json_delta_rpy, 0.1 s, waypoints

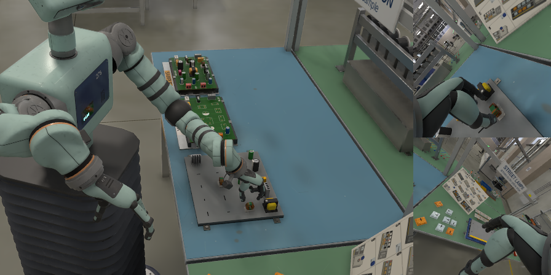R 366 -435 422, 0 0 -100, 100 0 0, 81, tips 13 -10 103, 18 89 104, 3 90 105. L 531 87 51, 0 0 -100, -90 -43 0, 22, tips 13 -16 105, 13 -63 106, 5 -37 62. Base. Camera 635 -942 1040, -19 78 -60, 96 27 4

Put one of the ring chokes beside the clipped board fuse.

{"right": {"position": {"x": -0.9, "y": 0.6, "z": 0.3}, "rotation": {"roll": 0.0, "pitch": 0.1, "yaw": 0.0}}, "left": {"position": {"x": 0.4, "y": 0.4, "z": -4.5}, "thumb": {"thumb_x": 0.1, "thumb_y": -0.1, "thumb_z": 0.0}, "index": {"index_x": 0.0, "index_y": -0.4, "index_z": 0.0}, "middle": {"middle_x": 0.0, "middle_y": -0.2, "middle_z": -0.8}}, "base": {"forward": -0.1, "left": 0.1, "turn_left": 0.0}}
